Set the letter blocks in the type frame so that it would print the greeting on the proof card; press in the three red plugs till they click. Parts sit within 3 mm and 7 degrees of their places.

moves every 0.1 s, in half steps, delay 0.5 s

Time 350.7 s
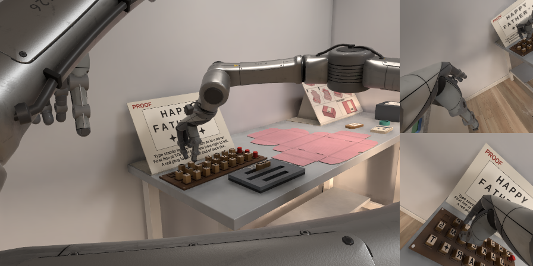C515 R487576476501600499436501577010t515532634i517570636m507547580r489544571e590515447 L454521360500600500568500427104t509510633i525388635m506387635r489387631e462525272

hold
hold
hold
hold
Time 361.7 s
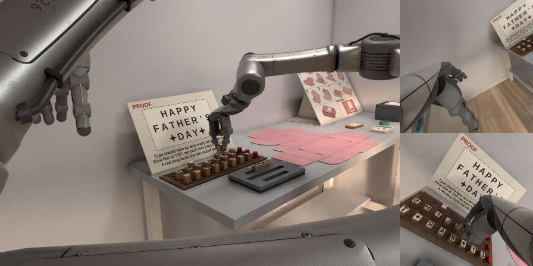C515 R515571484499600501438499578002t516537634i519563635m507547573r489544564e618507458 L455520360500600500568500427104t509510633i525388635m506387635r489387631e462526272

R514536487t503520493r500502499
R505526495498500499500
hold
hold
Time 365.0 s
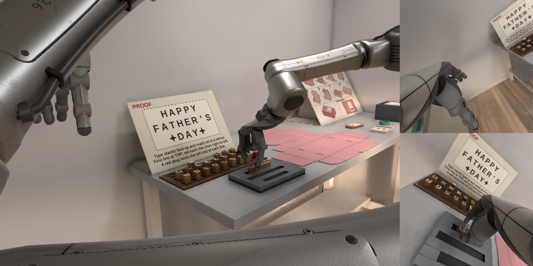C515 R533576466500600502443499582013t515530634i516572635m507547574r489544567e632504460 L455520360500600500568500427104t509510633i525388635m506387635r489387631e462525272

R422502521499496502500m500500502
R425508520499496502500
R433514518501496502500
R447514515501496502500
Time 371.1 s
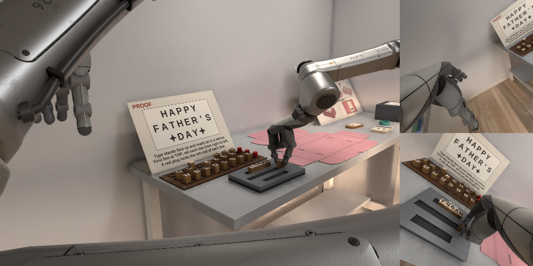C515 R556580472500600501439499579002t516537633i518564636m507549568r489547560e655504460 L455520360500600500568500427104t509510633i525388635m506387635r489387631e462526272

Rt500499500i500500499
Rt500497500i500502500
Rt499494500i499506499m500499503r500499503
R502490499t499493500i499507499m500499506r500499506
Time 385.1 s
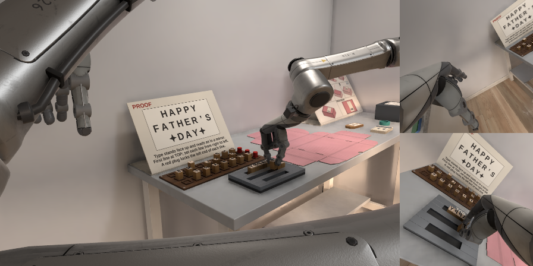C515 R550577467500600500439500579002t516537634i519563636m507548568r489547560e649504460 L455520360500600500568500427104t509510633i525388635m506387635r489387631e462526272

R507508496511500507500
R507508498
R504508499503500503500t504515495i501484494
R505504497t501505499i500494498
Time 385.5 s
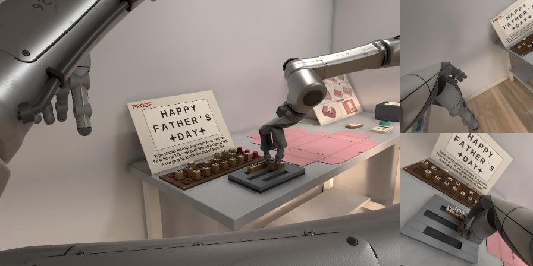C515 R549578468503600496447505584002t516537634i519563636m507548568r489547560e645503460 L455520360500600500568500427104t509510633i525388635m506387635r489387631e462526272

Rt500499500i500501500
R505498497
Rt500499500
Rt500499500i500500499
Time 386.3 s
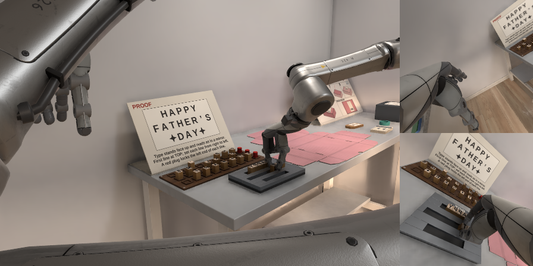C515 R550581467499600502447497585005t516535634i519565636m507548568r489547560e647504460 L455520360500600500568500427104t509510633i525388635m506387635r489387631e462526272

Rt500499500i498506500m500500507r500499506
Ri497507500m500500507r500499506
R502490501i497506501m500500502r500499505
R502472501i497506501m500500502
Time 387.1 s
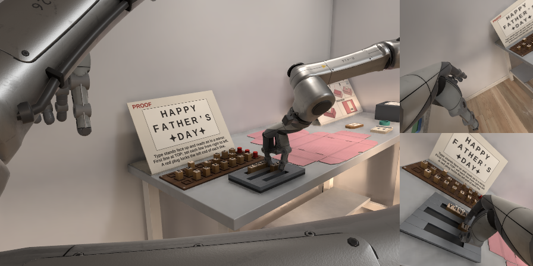C515 R551581467499600502447497585012t515529634i517569634m507547577r489544568e647504460 L455520360500600500568500427104t509510633i525388635m506387635r489387631e462526272

R446496565500494500500t500502499i501497499
R443498568500494500500t500506498i501493498m500500499r500500499
R446498566500494500500t500498500i500499500m500501500r500500501
R446500566499494502500t500502500i500497500m500500499r500500499
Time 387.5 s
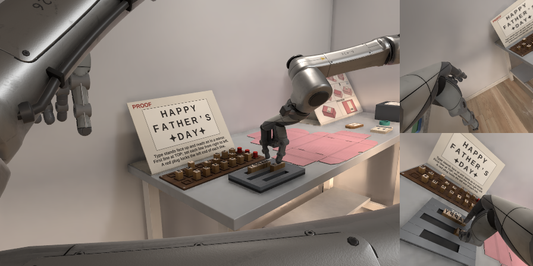C515 R549575470499600502446498584012t515531634i516573636m507547580r489543571e647502460 L455520360500600500568500427104t509510633i525388635m506387635r489387631e462526273

R446502566501494502500t500505499i501495499m500500497r500500497
R443506568501494502500t499496501i499503501m500500501r500500501
R449512561501494502500
R458516549501494502500
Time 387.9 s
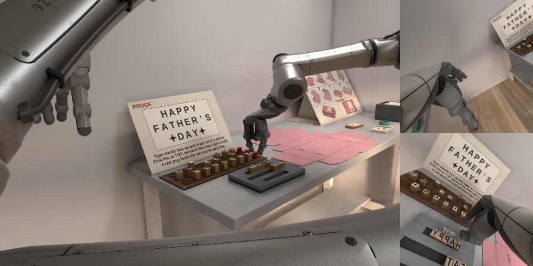C515 R538574483500600501442500582005t516536633i517567634m507547580r489544571e639505461 L455520360500600500568500427104t509510633i525388635m506387635r489387631e462526273

R472514536502496501500
R484508521
R494502509
hold
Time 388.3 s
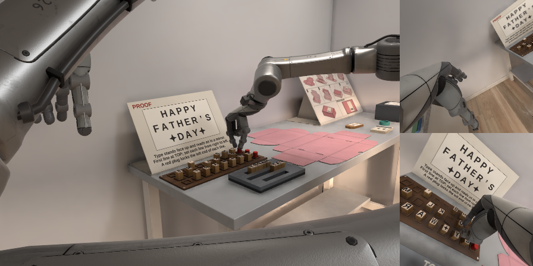C515 R525574497500600499439501579000t517539632i518562634m507547577r489544569e626511460 L455520360500600500568500427104t509510633i525388635m506387635r489387631e462525272

hold
hold
hold
hold
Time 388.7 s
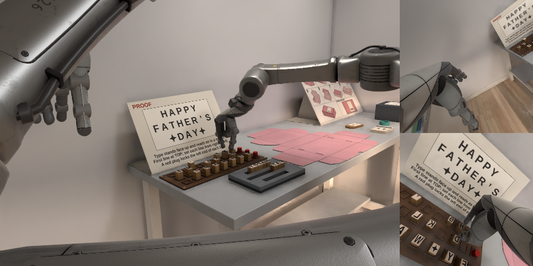C515 R519577505501600499436501577010t516532634i516569636m507547580r489544572e617516459 L455520360500600500568500427104t509510633i525388635m506387635r489387631e462525272

R499506502
R497512505
R497518503
R500518500t500501500i500498500
R502514499t501504500i501495500
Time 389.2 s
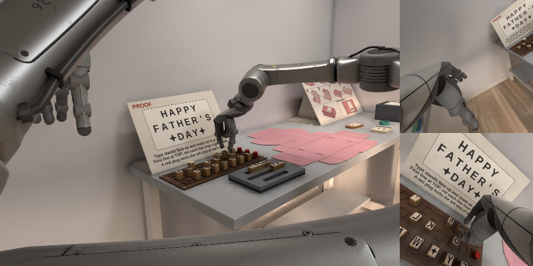C515 R518577506500600500436500577010t515532634i516569636m507547580r489544572e617516459 L455520360500600500568500427104t509510633i525388635m506387635r489387631e462525272

R503508497
Rt501504500i501495500
Rt500499500i500499500
Rt501507498i501492497m500500499r500500499
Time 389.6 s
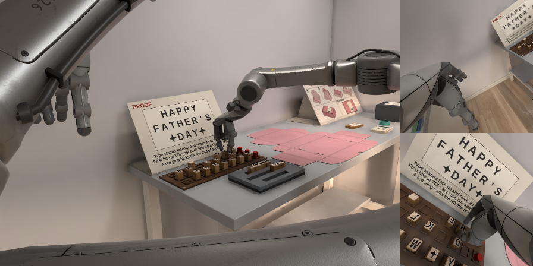C515 R517580507500600500436500577010t515532634i516569636m507547580r489544572e616518459 L455520360500600500568500427104t509510633i525388635m506387635r489387631e462525272

R502494501t501515495i502484494m500500496r500500497
R502482501t502521493i503480492
R503466497t502520493r500500497
R507454489499502502500t502520493m500500497r500500497
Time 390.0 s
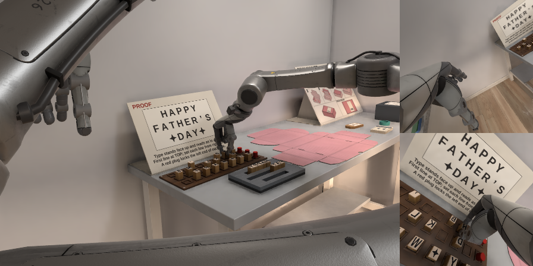C515 R517582507500600500436500577005t516535634i517565636m507547580r489544572e616519459 L455520360500600500568500427104t509510633i525388635m506387635r489387631e462525272

R515450481t502520493m500500497r500500497
R532460457500502500500t502520493m500500497r500500497
R549476430t502520493m500500497r500500497
R558486418t502520493m500500497r500501497e563462506
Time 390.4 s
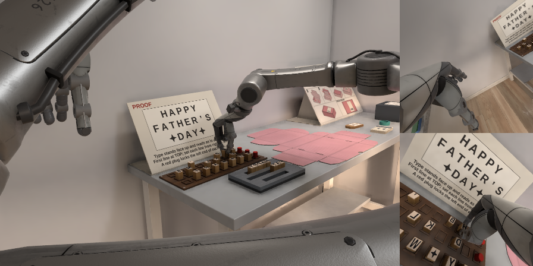C515 R517581507500600500436500577003t516536634i517562635m507547577r489544569e616518459 L455520360500600500568500427104t509510633i525388635m506387635r489387631e462525272

R559494416t501520493m500500497r500501497
R556498418499502498500t501520493m500500497r500501497
R558500418t501520493m500500497r500501498
R558500418t501520493m500501498
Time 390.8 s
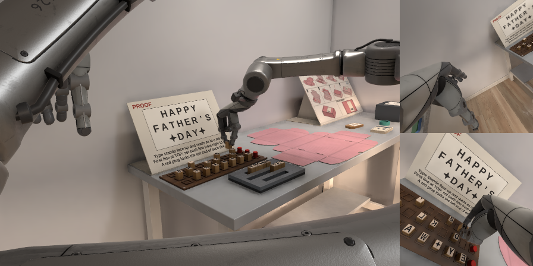C515 R522572500499600500437499578003t516536634i517562635m507548573r489544565e621512460 L455520360500600500568500427104t509510633i525388635m506387635r489387631e462525272

R556502419t501520493m500501498r499502499
R550508428496502499500t501520493
R537516444t501520493
R523530467t501520493
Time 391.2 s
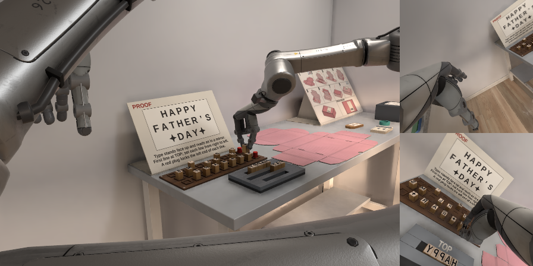C515 R534571483499600501438499579003t516536634i517562635m507548570r489545561e635504460 L455520360500600500568500427104t509510633i525388635m506387635r489387631e462526272

R510536484t501520493
R503524495t501520493
R502508499t501520493
R502500499t501520493
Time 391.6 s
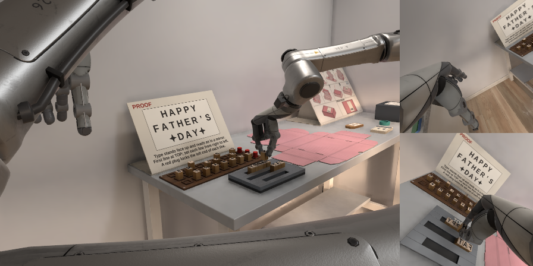C515 R544572467499600500439499579003t516536634i517562635m507549568r488547560e645501460 L455520360500600500568500427104t509510633i525388635m506387635r489387631e462526272

Rt501520493
Rt501520493
Rt501520493
Rt501520493
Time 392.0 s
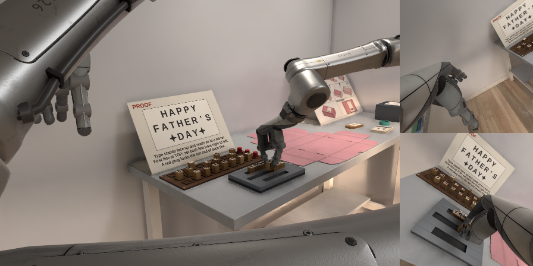C515 R546578464500600499439500579003t516536634i517562635m507549567r488547560e646503460 L455520360500600500568500427104t509510633i525388635m506387635r489387631e462526273

Rt501520493
R500498500501500498500t501520493
R499500504493500494500t501520493
R498504506488500491500t501520493
R501508504493500494500t501520493
R501508502504500501500t501520493
R504506499509500506500t501520493e500498500
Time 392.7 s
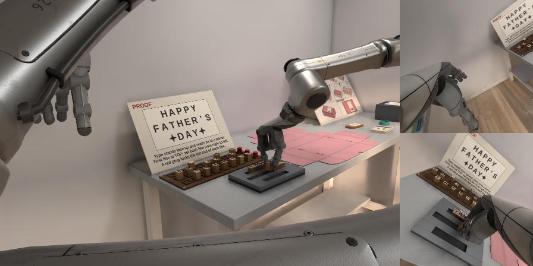C515 R546578464500600499439500579003t516536634i517562635m507549567r488547560e645503460 L455520360500600500568500427104t509510633i525388635m506387635r489387631e462526272

R507506498508500508500t501520493
R507508498507500506500t501520493
R506508500t501515495i503486495
R505504497t500505499i501495499
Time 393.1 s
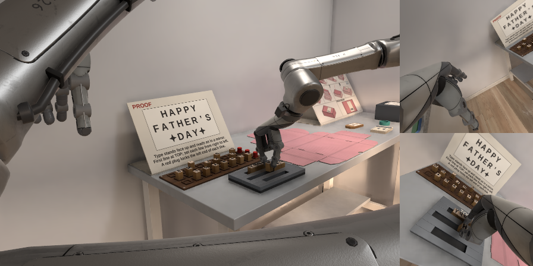C515 R546579465504600494439507579003t516536634i517562635m507549567r488547560e644504461 L455520360500600500568500427104t509510633i525388635m506387635r489387631e462526272

Rt500499500i500501500
R503498497
Rt500499500
Rt500499500i500500499
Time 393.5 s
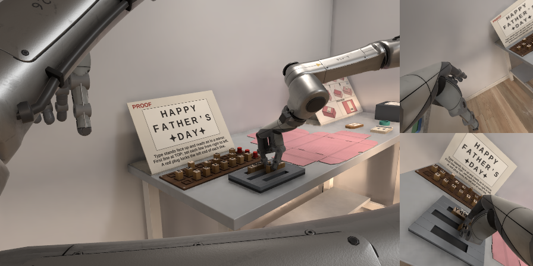C515 R547581465500600500439500579003t516536634i517562635m507549567r488547560e645504461 L455520360500600500568500427104t509510633i525388635m506387635r489387631e462525272

R502498499t499497500i499502500
Rt499496500i499504500
R502488499i499504500
R502472499t500499500
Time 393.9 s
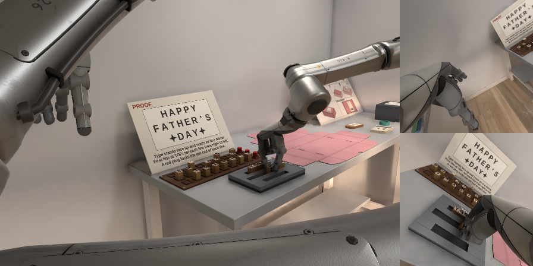C515 R547581465500600500439500579006t516535634i517565636m507549567r488547560e645504461 L455520360500600500568500427104t509510633i525388635m506387635r489387631e462525272

R497462510t500502500i500500499m500500501r500499501
R492466529500498500500i500499500m500500502r500498505
R484478556t500501500i500500501m500498508r501497507
R476490578500498500500m500499505r501497507
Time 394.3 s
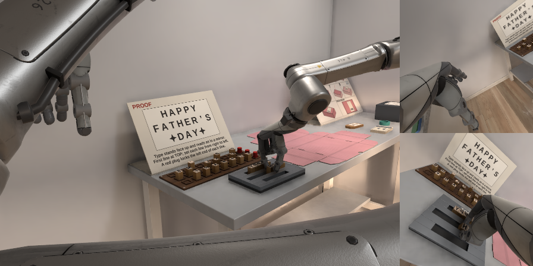C515 R547581465500600500439500579009t516532634i517566635m507549567r488547560e645504461 L455520360500600500568500427104t509510633i525388635m506387635r489387631e462525272

R470498593500496500500m499499508r501499506
R471506598m499500505
R475510589501498502500m500500506r500500503
R480512569501498502500m500500502
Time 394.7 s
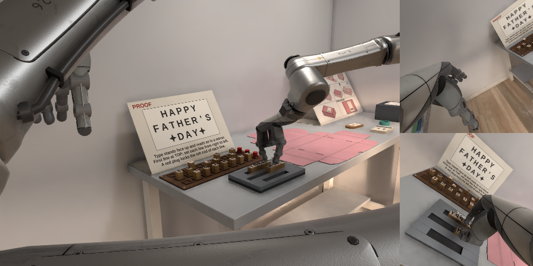C515 R546575468500600500439500579010t516532634i516568635m507549568r488546562e646502460 L455520360500600500568500427104t509510633i525388635m506387635r489387631e462525272

R486512546m500500502
R493508525
R497504510
hold
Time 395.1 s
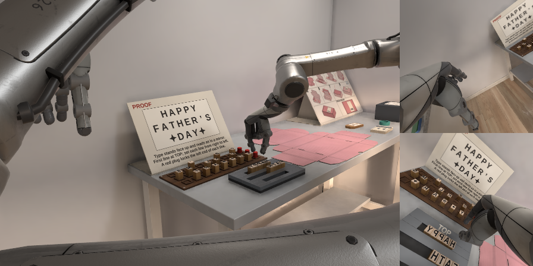C515 R540574486501600500437501578009t516532634i516569636m507547577r490544570e642506461 L455520360500600500568500427104t509510633i525388635m506387635r489387631e462525272

hold
hold
hold
hold
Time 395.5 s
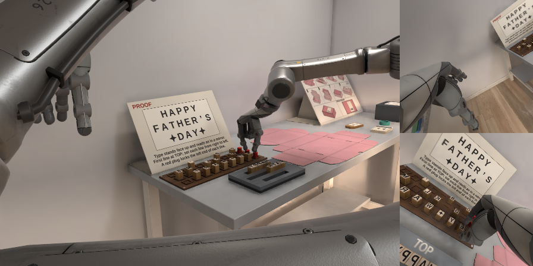C515 R537577497501600500436501577009t516532634i517569636m507547580r489543571e637510462 L455520360500600500568500427104t509510633i525388635m506387635r489387631e462525272

R499504502500498500500
R497512503
R497518503
R499518502i500497500
R502514499t501503501i501494500
R502508499i501493500
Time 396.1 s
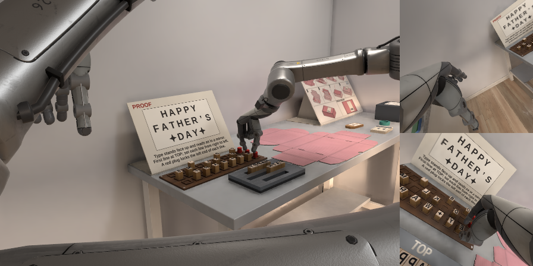C515 R536577498500600500436500577009t516532634i517569636m507547580r489543571e637510462 L455520360500600500568500427104t509510633i525388635m506387635r489387631e462525272

R502502499t501504500i501493499
Rt500501499i500498499
Rt501509497i501491497m500500499r500500499
R502496499t502517495i503484494m500500497r500500497
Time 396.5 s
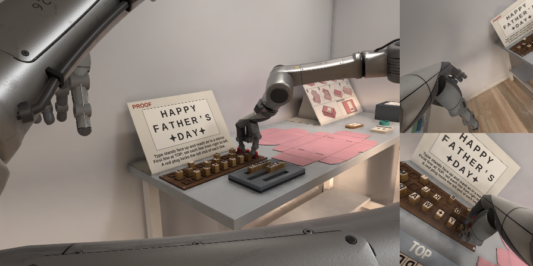C515 R536581499500600500436500577009t516532634i517569636m507547580r489543571e636512462 L455520360500600500568500427104t509510633i525388635m506387635r489387631e462525272

R502482499t502523492i503478491
R503464497t502522492i503479491m500500496r500500497
R503454490t502521493m500500497r500500497
R506452479t502521493m500500497r500500497e505472495
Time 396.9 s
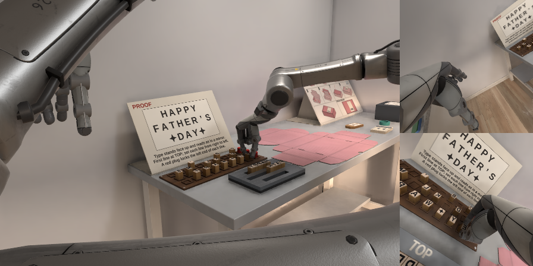C515 R536582499500600500436500577005t516534635i517563636m507547580r489543571e636513462 L455520360500600500568500427104t509510633i525388635m506387635r489387631e462525272

R511460451500502500500t502521493m500500497r500500497
R515474425t502521493m500500497r500501497
R518486414498504499500t502521493m500500497r500501497
R519494412t502521493m500500497r500501497
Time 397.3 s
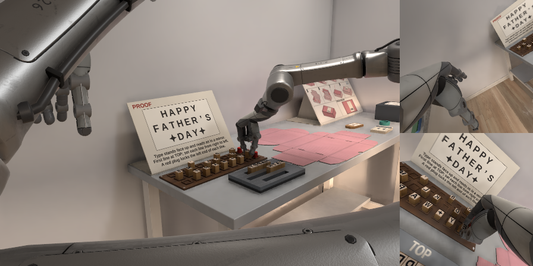C515 R536580499500600500436500577002t516536634i517562635m507547577r489543569e637511462 L455520360500600500568500427104t509510633i525388635m506387635r489387631e462525272

R521500412t502521493m500500497
R519502412500502500500t502521493m500500497r500501498
R516508422t502521493m500501497
R513516435499502498500t502521493r499502499
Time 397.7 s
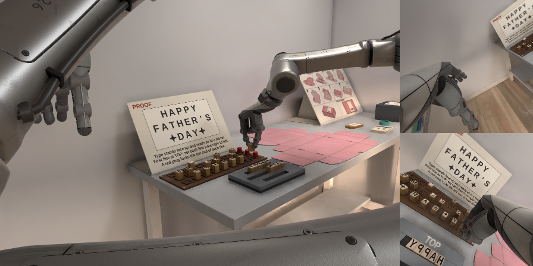C515 R538571489500600500436499577002t516536634i517562635m507547573r489544564e640504461 L455520360500600500568500427104t509510633i525388635m506387635r489387631e462525272

R508530461t501521492
R505536483t501521492
R503526495t501521492
Rt501521493
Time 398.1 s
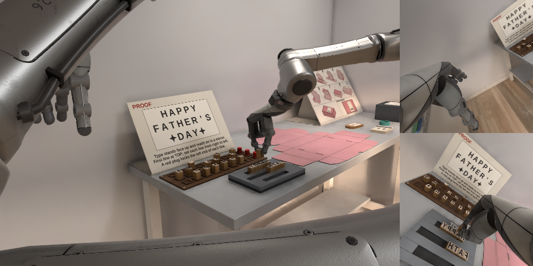C515 R541571471499600500438499578002t516536634i517562635m507547570r489545561e643501460 L455520360500600500568500427104t509510633i525388635m506387635r489387631e462525272

Rt501521493
Rt501521493
Rt501521493
Rt501521492
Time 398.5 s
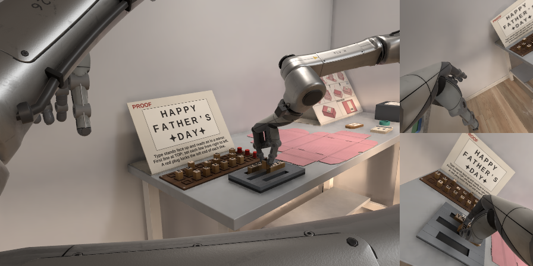C515 R543576462500600500439500579003t516536634i517562635m507548568r489547560e641502460 L455520360500600500568500427104t509510633i525388635m506387635r489387631e462526272

Rt501521492
Rt501521492
R502498499498500499500t501521493
R501502502491500496500t501520493
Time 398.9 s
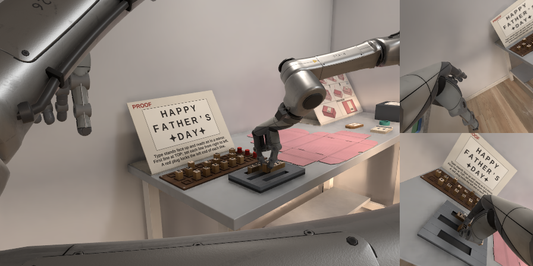C515 R543577462500600500439500579003t516536634i517562635m507548568r488547560e641503460 L455520360500600500568500427104t509510633i525388635m506387635r489387631e462525272

R498506508486500492500t501520493
R498506508491500496500t501521493
R501506502501500502500t501521493e498498499
R505508497509500506500t501521493
R505508495509500506500t501521492
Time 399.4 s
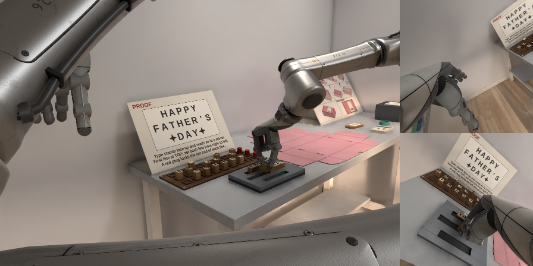C515 R543577462501600499439501579003t516536634i517562635m507548568r488547560e641503460 L455520360500600500568500427104t509510633i525388635m506387635r489387631e462526272

R507508498507500506500t501521492
R506506500t501516495i503484494
R504504499t500505499i501494499
R505500495t500499500i500501500
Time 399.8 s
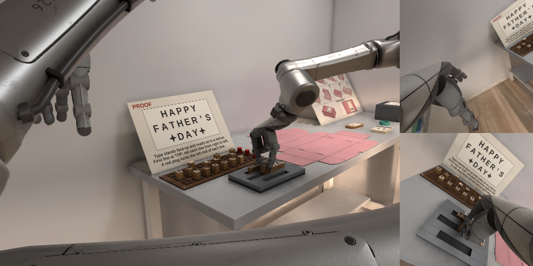C515 R543579463503600494439507579003t516536634i517562635m507548568r488547560e641503460 L455520360500600500568500427104t509510633i525388635m506387635r489387631e462526272

hold
Rt500499500i500500499
Rt500499500i500499499
Rt500497500i500501499
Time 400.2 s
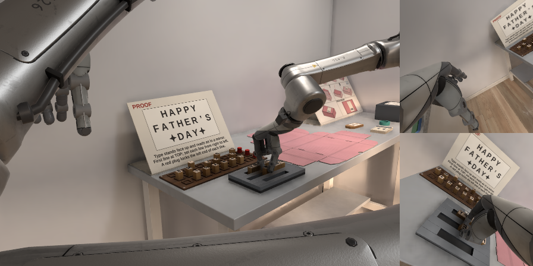C515 R544581463499600499439501579003t516536634i517562635m507548568r488547560e642504460 L455520360500600500568500427104t509510633i525388635m506387635r489387631e462526272

Rt499494500i499506500m500499503r500499503
R502490499t499495500i499507500m500499505r500499506
R502472501t500498500i499508500m500497506
R489462501t500502500i499503500m500497505r501499505
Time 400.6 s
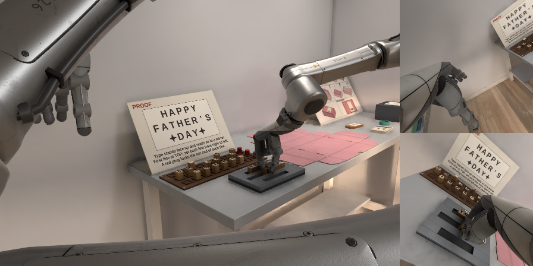C515 R544581462499600499439501579006t516535634i517565636m507548568r488547560e642504460 L455520360500600500568500427104t509510633i525388635m506387635r489387631e462526272

R468466504i500499500m500499504r501498504
R445478506500498500500i500496500r501498504
R425488511m500500502r500499503
R412494512502498501500m500500502
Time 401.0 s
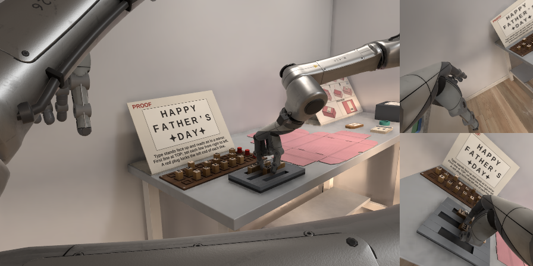C515 R544581462500600499439501579010t515531634i517567635m507548569r489546562e642503460 L455520360500600500568500427104t509510633i525388635m506387635r489387631e462526272

R408496513m500500502
R408500513502498501500
R410504512m500501502
R418510512501498502500
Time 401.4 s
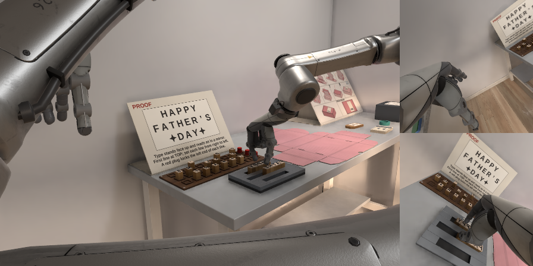C515 R538574463500600498438501579011t515531634i516571635m507545576r490544569e637502460 L455520360500600500568500427104t509510633i525388635m506387635r489387631e462526272

R433512510503498503500
R455512507m499501501
R476506504m499501501
R491502502
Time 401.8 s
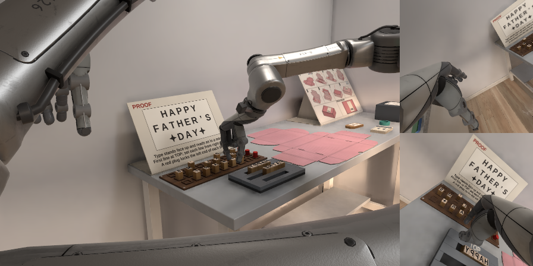C515 R518574466501600499437502578009t515532634i516570635m507545578r489544571e620505458 L455520360500600500568500427104t509510633i525388635m506387635r489387631e462526273

Rm500501501
hold
hold
hold
